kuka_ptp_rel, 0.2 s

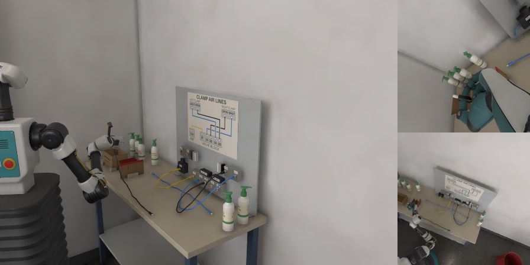R joints 6 25 119 -2 -52 128, 554 -341 278, 90 42 -9, 38 -88 -29, 1, tips 17 34 106, 19 56 108, 7 45 62, -10 43 56, -22 42 51. Torso joints 401. Base. Camera -1381 -679 809, 96 -9 -26, -10 -100 0

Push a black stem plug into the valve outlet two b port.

PTP_REL {A1 1.84, A2 -4.49, A3 1.87, A4 -2.95, A5 2.96, A6 1.88}
GRIP(0.0)
